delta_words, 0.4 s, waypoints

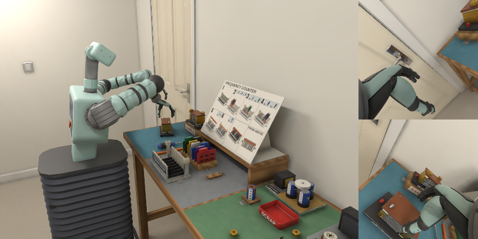R -96 545 1624, 0 100 0, 100 0 9, 66, tips 12 0 104, 17 79 105, 3 78 105. L -146 511 1902, 0 100 0, -91 0 -41, 66, tips 13 0 104, 18 -78 105, 3 -79 106. Base. Camera 658, -1 33 94, 100 2 0

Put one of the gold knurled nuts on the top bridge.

R right 37 up 32 near 87 ccw 4 close 1t500500500i500500500m500500500 L near 1 tipaway 0t500500500i500501500m500500500 B500500500
